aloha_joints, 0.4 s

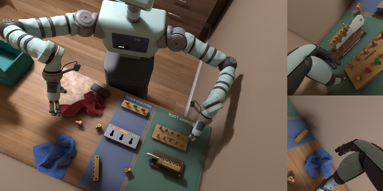R joints 88 78 -49 117 -136 106 -154, 501 -228 301, 0 0 -100, 100 0 0, 81, tips 13 -10 103, 18 89 104, 3 90 105. L joints 29 82 -17 109 93 -69 35, 507 373 120, 0 0 -100, -96 27 0, 21, tips 13 -23 105, 20 -56 106, 5 -56 105. Torso joints 222. Base. Camera 768 46 975, -46 7 -89, -9 99 12
[0.511, 1.425, -0.300, 1.897, 1.622, -1.198, 0.613, 0.26, 0.013, -0.023, 0.105, 0.020, -0.056, 0.106, 0.005, -0.056, 0.105, 1.543, 1.369, -0.861, 2.042, -2.373, 1.844, -2.689, 1.00, 0.013, -0.010, 0.103, 0.018, 0.089, 0.104, 0.003, 0.090, 0.105, 0.222, 0.000, 0.000, 0.000]

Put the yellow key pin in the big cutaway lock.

[0.428, 1.325, -0.345, 1.871, 1.447, -1.098, 0.589, 0.26, 0.013, -0.022, 0.105, 0.020, -0.056, 0.106, 0.005, -0.056, 0.105, 1.543, 1.369, -0.860, 2.042, -2.372, 1.844, -2.689, 1.00, 0.013, -0.010, 0.103, 0.018, 0.089, 0.104, 0.003, 0.090, 0.105, 0.221, 0.000, 0.000, 0.000]
